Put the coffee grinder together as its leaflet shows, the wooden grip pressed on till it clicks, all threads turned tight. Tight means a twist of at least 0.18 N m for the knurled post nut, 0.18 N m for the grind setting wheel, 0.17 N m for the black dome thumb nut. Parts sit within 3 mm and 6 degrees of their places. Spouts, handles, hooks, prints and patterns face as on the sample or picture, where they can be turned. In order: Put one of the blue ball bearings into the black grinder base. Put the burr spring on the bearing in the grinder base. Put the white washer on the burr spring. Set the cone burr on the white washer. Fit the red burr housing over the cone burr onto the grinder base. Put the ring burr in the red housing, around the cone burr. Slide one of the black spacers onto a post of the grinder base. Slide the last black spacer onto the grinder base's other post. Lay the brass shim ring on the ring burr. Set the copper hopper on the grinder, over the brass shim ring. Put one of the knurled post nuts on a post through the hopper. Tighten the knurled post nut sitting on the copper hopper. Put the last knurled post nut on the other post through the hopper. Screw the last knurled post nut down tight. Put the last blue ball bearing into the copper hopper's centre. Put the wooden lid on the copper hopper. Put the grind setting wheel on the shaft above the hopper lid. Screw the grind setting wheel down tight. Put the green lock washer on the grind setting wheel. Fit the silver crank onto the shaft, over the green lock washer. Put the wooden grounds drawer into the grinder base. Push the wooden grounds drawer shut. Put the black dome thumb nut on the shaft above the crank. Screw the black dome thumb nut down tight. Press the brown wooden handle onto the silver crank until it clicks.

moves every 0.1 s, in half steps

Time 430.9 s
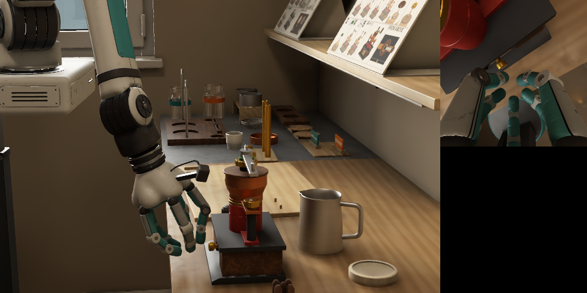C513 R484612548537593503408537491030t500475648i521493646m513517646r487518646l479493646e434465584

R501460528497492503500
R506462551493482504500r499501500
R506466575485466508500
R506470594481450512500
R509476600481442515500
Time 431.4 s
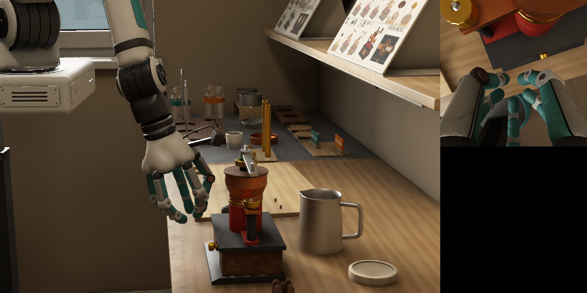C513 R485603566530596502413528459031t500476646i522493646m514519647r486519647l478493647e434454598

R509482594482440516500
R512486588484438515500
R512490586486436515500
R515492586489436515500
R521492586491436516500
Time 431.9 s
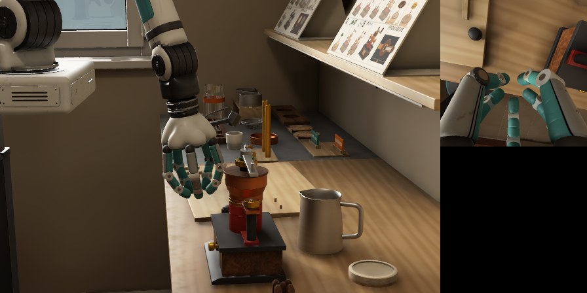C513 R489601591514599501450508414031t500476646i522493646m514519647r486519647l478493647e438449613

R526496589492438515500
R535498587494440514500
R542502577496448514500
R546506563499460511500
R542506543500474506500
